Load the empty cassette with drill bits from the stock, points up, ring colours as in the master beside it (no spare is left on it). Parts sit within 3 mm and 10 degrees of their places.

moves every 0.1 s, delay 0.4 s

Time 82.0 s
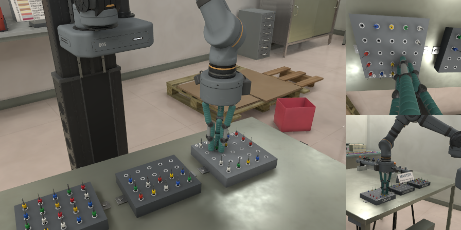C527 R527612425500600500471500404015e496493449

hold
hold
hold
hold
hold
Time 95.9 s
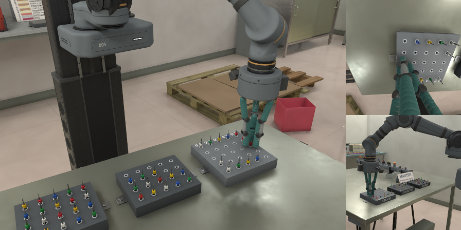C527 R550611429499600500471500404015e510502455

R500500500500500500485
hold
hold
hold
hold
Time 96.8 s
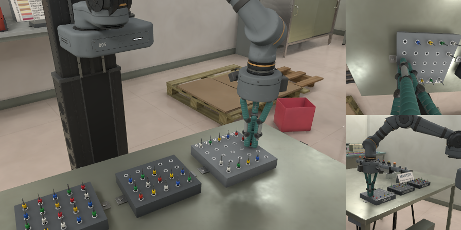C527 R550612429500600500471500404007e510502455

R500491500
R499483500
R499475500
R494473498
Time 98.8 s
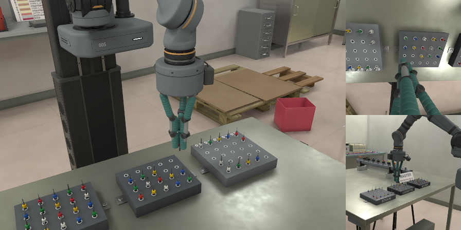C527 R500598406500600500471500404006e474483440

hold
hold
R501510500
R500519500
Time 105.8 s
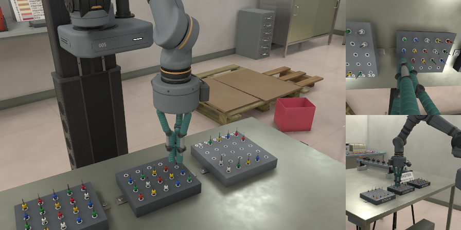C527 R500608407500600500471500404006e476488437

hold
hold
R500500500500500500510
R500500500500500500509
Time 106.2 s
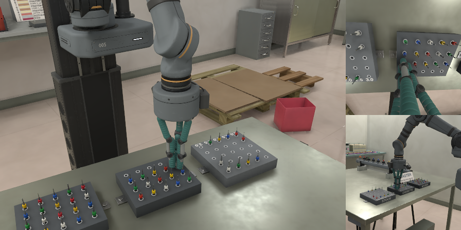C527 R500612407500600500471500404006e477491436

hold
hold
R500499500
R500493500
R500486500
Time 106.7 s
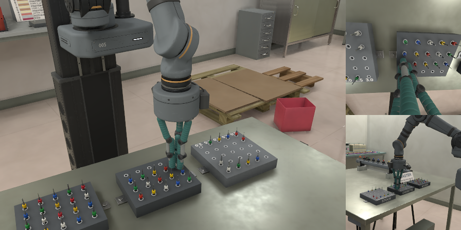C527 R500612406500600500471500404009e477491435

R500480501
R501477502
R509480510
R519485519
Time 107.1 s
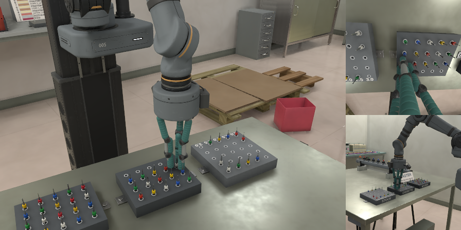C527 R500610406500600500471500404015e477490436

R530490528
R536494534
R539498538
R539499538
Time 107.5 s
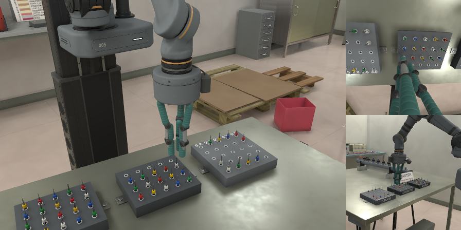C527 R501601408500600500471500404015e476484440

R535502534
R529505528
R520509519
R512513511
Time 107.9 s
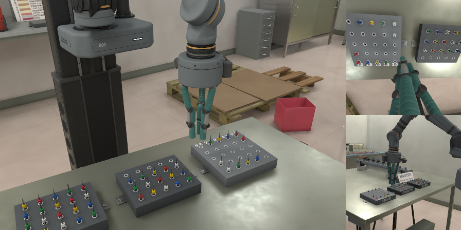C527 R514598420500600500471500404015e485481449

R505518505
R501521501
R500519500
R500515500
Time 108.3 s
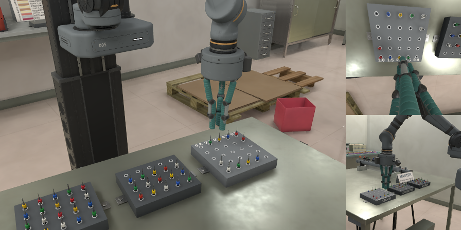C527 R528600434500600500471500404015e495483456

R500510500
R499505500
R500502499
hold
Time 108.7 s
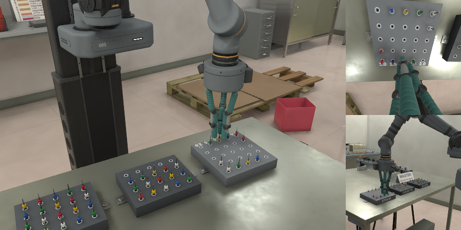C527 R530609436500600500471500404015e499488455

R500500500
hold
R500500500500500500485
hold
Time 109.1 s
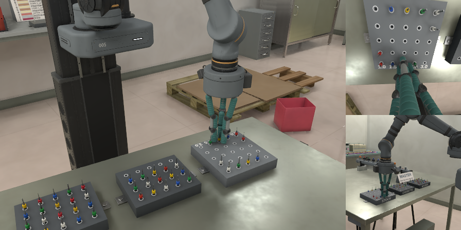C527 R530611436500600500471500404015e500490455

hold
hold
hold
hold
R500499500
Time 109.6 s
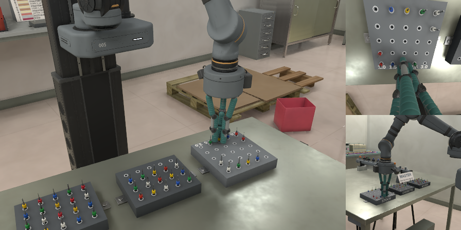C527 R530612435500600500471500404008e500490454

R500494500
R500487500
R499478500
R498473500
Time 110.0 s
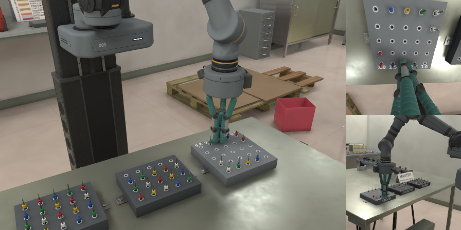C527 R530612435500600500471500404006e500490454

R491476495
R482482489
R471488482
R463493477
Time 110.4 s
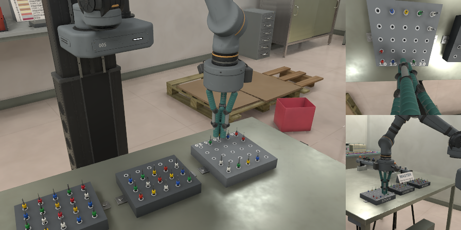C527 R530606435500600500471500404006e498486456

R459497475
R458499474
R458500474
R458501475
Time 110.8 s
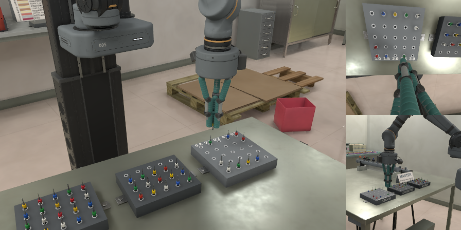C527 R522598431500600500471500404006e490480455

R458500475
R458500474
R458500474
R458501474
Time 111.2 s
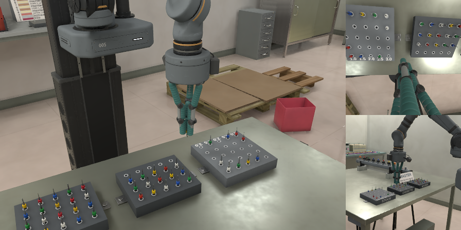C527 R507597421500600500471500404006e477478447

R462504477
R467508480
R476513485
R485515490
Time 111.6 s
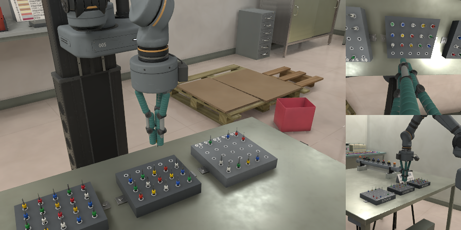C527 R486597409500600500471500404006e465478440

R493510495
hold
hold
hold
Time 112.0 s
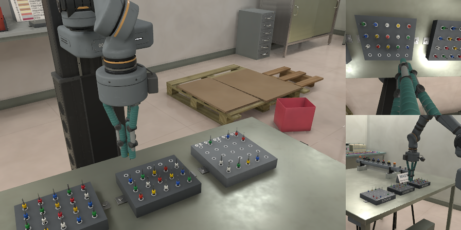C527 R472600400500600501471501404006e456481434

R500510499
R500520499
R500520500
R500514500
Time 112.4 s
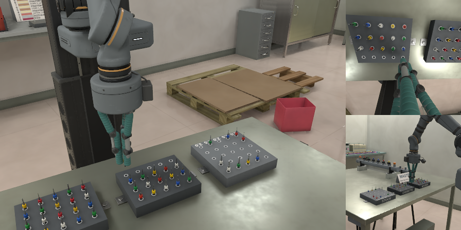C527 R470603399500600500471500404006e455482432

R500508500
R500504500
R500502500
hold
